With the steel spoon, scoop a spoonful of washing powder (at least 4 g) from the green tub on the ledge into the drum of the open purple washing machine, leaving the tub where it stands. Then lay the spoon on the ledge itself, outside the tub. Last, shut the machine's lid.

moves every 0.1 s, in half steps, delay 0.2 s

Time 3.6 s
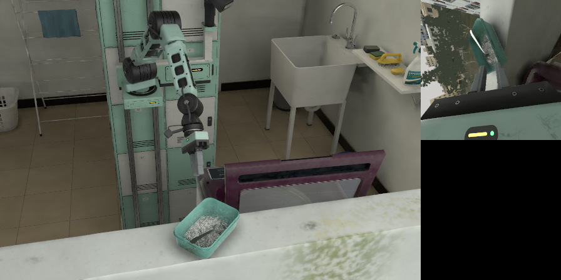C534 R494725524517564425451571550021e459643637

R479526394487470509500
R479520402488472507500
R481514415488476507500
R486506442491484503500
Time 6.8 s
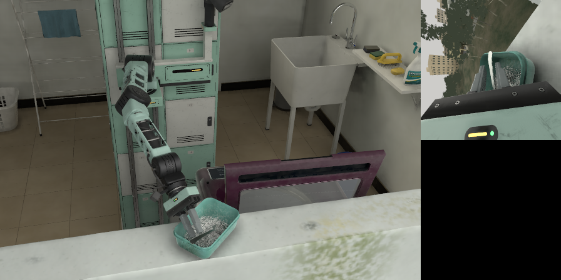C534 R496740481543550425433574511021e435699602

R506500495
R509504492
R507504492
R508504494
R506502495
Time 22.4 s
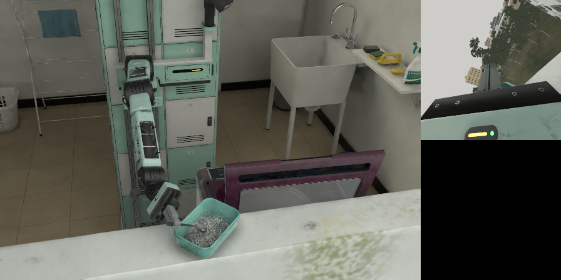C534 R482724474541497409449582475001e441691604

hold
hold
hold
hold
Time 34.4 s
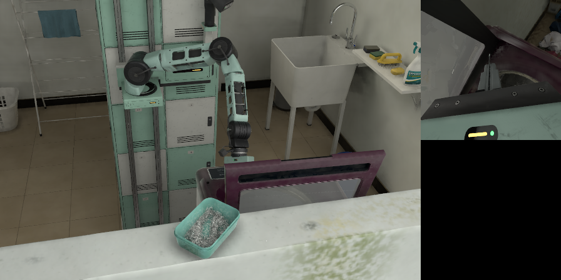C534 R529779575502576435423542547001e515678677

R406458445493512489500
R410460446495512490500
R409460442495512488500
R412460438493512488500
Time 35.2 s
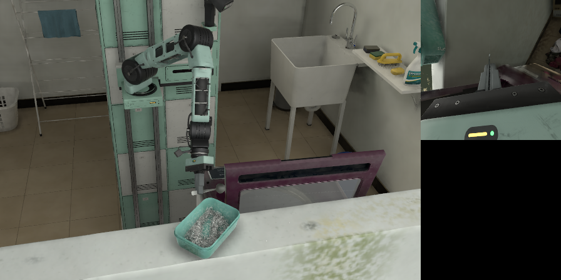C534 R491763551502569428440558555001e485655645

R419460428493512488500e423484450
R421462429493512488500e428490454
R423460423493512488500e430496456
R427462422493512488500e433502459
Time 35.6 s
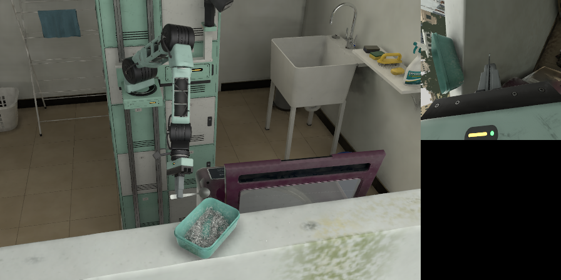C534 R475755536501566424450566556001e470651635

R430462421493512489500e437508460
R430462419493512489500
R433462416493512488500
R436464412491514487500
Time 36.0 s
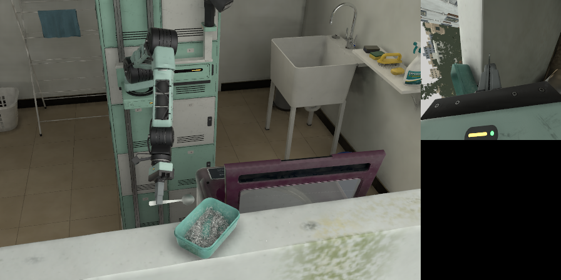C534 R460748519499562421461572557001e457653627

R439466411491514487500
R445468411493512488500
R449470412493510489500
R459482421493510489500
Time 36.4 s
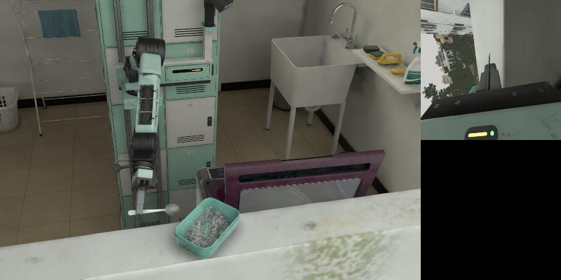C534 R448742502497559419472577557001e450658621

R469498435494508492500
R482518455
R493532475498502499500
R499536489
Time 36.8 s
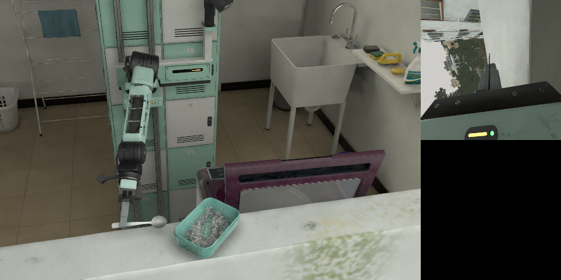C534 R440741485496556417480581555001e444672611

R501530496498500499500
R502522501
R501514502
R503506503
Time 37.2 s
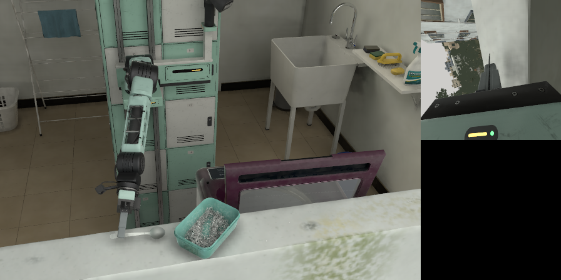C534 R439748483496555417481581555001e444677609

R501500502500500500515
hold
hold
hold
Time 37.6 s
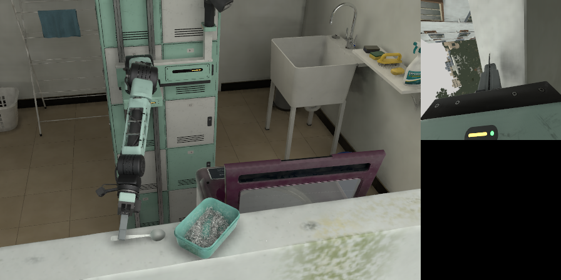C534 R440749483496555417481581555001e444678608

hold
hold
hold
hold
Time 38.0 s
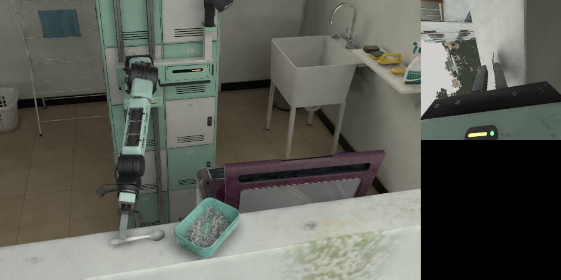C534 R440749483496555417481581555016e444678608

hold
hold
R503496505
hold
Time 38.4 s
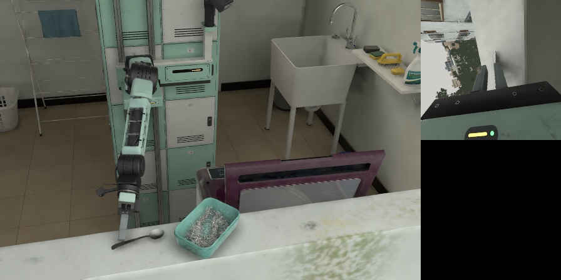C534 R440749483496555417481581555015e444678608

hold
hold
R501492511500500500503
R502484521500500500505
R504474530
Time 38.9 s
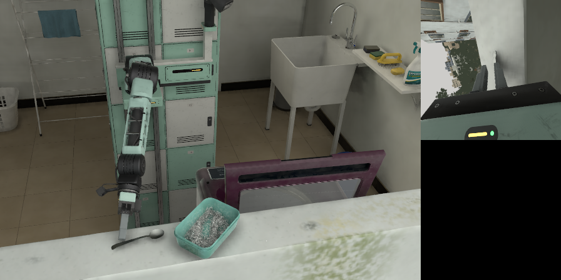C534 R440749484496555417481581555015e444677609

R504470537500500500503
R510460543
R519452547502498499504
R542448548506496495500
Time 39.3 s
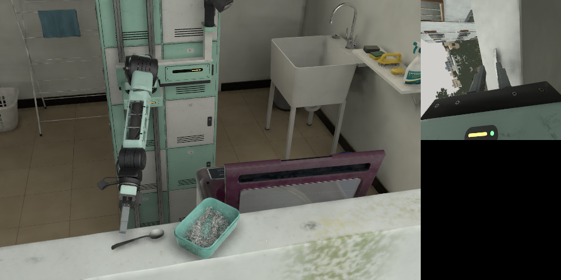C534 R440744490496555417481581555024e444667614

R563450548511494493505
R586452548514494489500
R592452548515494490505
R600452549516492488500e544466540
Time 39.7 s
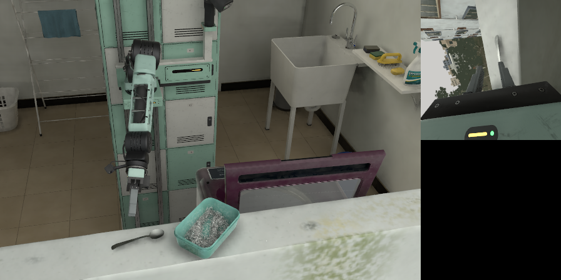C534 R450734499501559419482579558033e449656622

R598454548516492488504e541472539
R600454550516490488500e537474538
R600454550515490490505
R599454552515492490500
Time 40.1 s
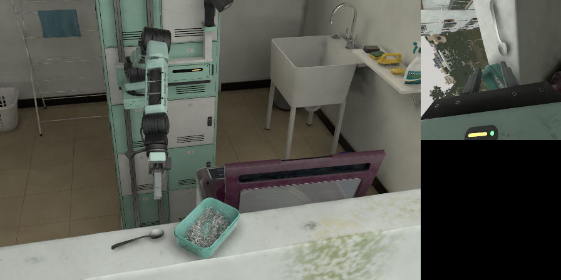C534 R471725509510567427485574566042e457649630

R599460552516492488504
R599460552514492488500
R601462555514490488505
R602466555515490490500
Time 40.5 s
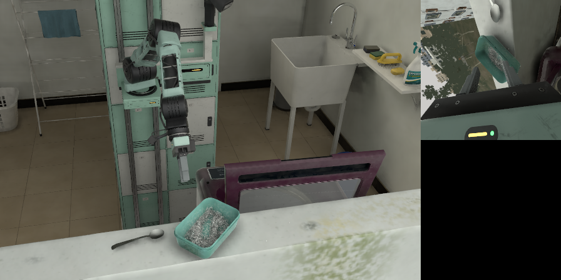C534 R491717519520574436487567573051e463646637

R602468555516492488504
R604472556516492488500e530504517
R604476556514490488500
R608484557514490488500
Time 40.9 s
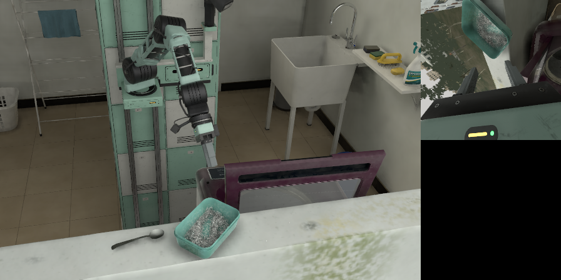C534 R512710529530578445487560579060e468645641

R605488554516492488500
R607494555516492488500
R607500555516492488500
R605506554514490489500
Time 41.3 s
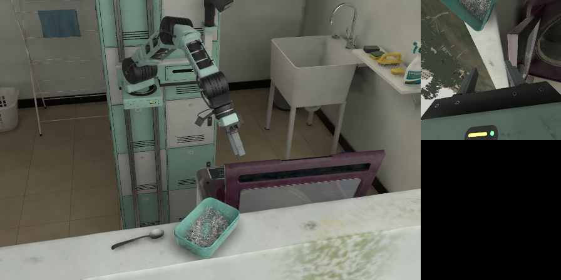C534 R534707540540581456487552584060e474648642

R607512553514490489500
R606520550514492488500e542548494
R600524549514492488500
R589526543512492489500
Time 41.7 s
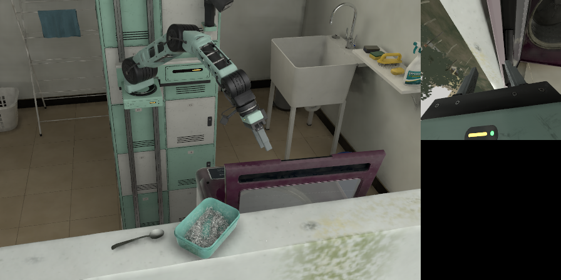C534 R556709551548582468485544589060e482656640

R569520533509494492500
R542512521
R516502509502500499500
hold
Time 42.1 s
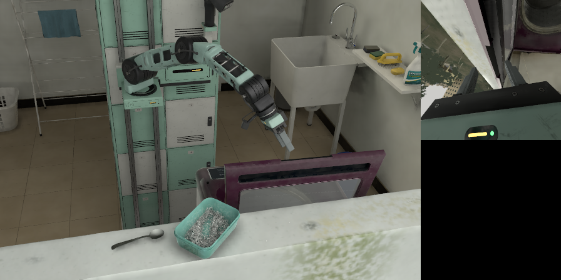C534 R572714558554581476484538591060e487664639

hold
hold
hold
hold
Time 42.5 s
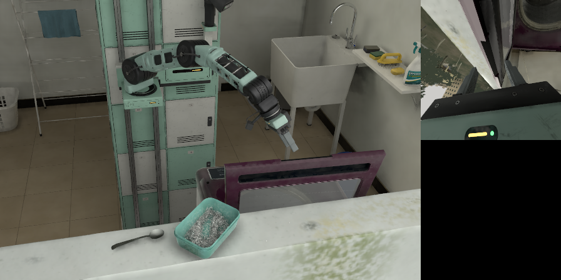C534 R574715559555581477484537591060e488666638

R497498503
hold
R497498503
hold
R499498502
hold
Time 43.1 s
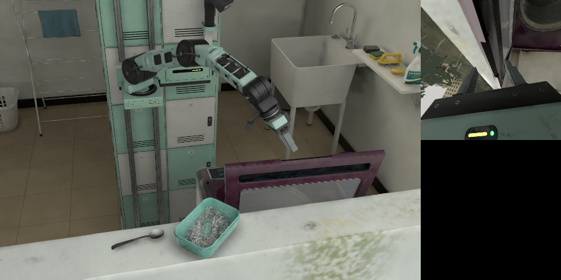C534 R574715559555581477484537591060e488665638

R500508500
R500524494
R500540487
R501546484
R502546486
